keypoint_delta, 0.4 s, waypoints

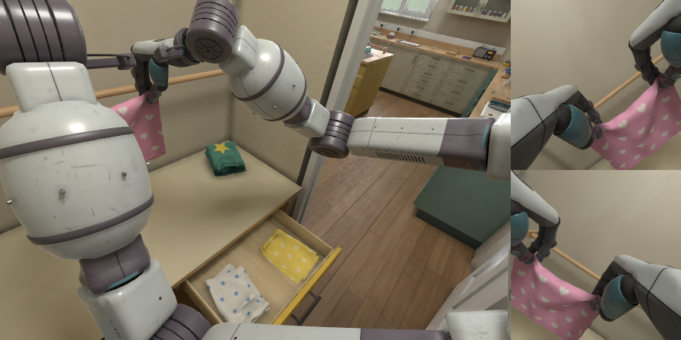R -226 260 587, -28 95 16, -75 -32 58, 0, tips 21 52 151, 26 72 153, 6 72 153. L -348 258 452, -25 95 20, 63 31 -71, 0, tips 24 -54 151, 32 -72 154, 6 -70 153. Base. Camera 1526, 7 61 79, 99 -12 0

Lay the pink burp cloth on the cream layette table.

R622586527520503494519507494t505530485i503477490m501491496 L624586528517504490517507491t502470485i497523490m500508496 B500500500
